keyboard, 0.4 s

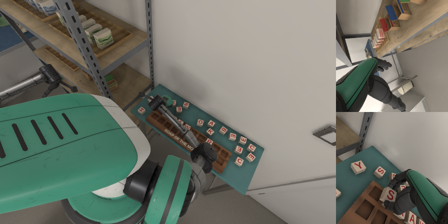R 11 799 516, -2 100 0, 50 1 87, 31, tips 15 21 124, 24 67 126, 6 68 125, -10 42 56, -22 42 51. L -587 660 522, -69 69 -20, 1 -27 -96, 96, tips 15 12 123, 21 -106 124, 4 -106 125, -13 -107 122, -28 -104 102. Base. Camera 879, 4 85 52, 100 -5 0

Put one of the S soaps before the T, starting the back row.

R> a13 f21 w11 e4 x15
